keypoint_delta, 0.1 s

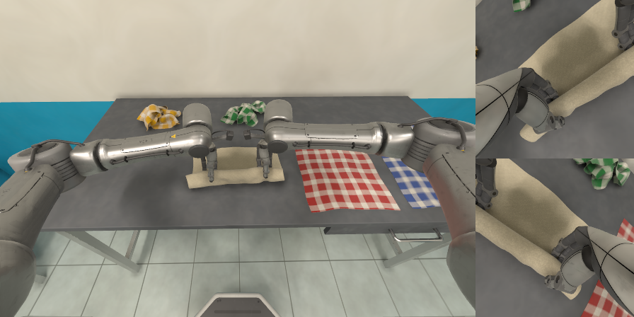R 95 543 422, 4 87 -49, -7 49 87, 29, tips 15 28 134, 25 72 135, 6 72 135, -12 71 132. L -92 545 407, 4 87 -49, 7 -50 -87, 27, tips 15 -29 134, 25 -72 135, 7 -72 135, -11 -73 131. Base. Head 0 48. Camera 1387, 0 75 67, 100 0 0

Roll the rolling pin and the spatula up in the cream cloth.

R496506521501490494504482464t501513497i499492498m500498500r500497499 L495505519501493496503483467t501486496i499507498m500505498r500502500 E499500
